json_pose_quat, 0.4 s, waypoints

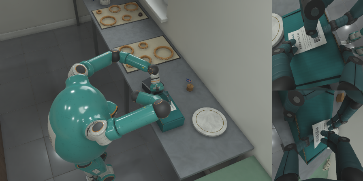R 473 -47 120, 70 -1 -72, 72 1 70, 18, tips 0 -20 146, 12 16 147, -12 15 146. L 496 -11 92, -4 -63 -78, -92 32 -21, 116, tips 0 68 145, 12 -66 147, -12 -64 146. Base. Camera -129 -1010 1548, 27 60 -75, 92 -40 1
{"right": {"position": [0.473, -0.047, 0.120], "rotation": [0.271, 0.655, 0.655, 0.260], "gripper": 0.018, "thumb": [0.000, -0.020, 0.146], "index": [0.012, 0.016, 0.147], "middle": [-0.012, 0.015, 0.146]}, "left": {"position": [0.496, -0.011, 0.092], "rotation": [0.201, 0.520, -0.786, 0.268], "gripper": 0.116, "thumb": [0.000, 0.068, 0.145], "index": [0.012, -0.066, 0.147], "middle": [-0.012, -0.064, 0.146]}, "base": [0.000, 0.000, 0.000]}

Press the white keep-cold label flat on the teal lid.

{"right": {"position": [0.453, -0.046, 0.122], "rotation": [0.235, 0.667, 0.671, 0.223], "gripper": 0.017, "thumb": [0.000, -0.018, 0.145], "index": [0.012, 0.017, 0.147], "middle": [-0.012, 0.016, 0.146]}, "left": {"position": [0.497, -0.010, 0.087], "rotation": [0.206, 0.526, -0.784, 0.257], "gripper": 0.113, "thumb": [0.000, 0.066, 0.146], "middle": [-0.012, -0.060, 0.148]}}
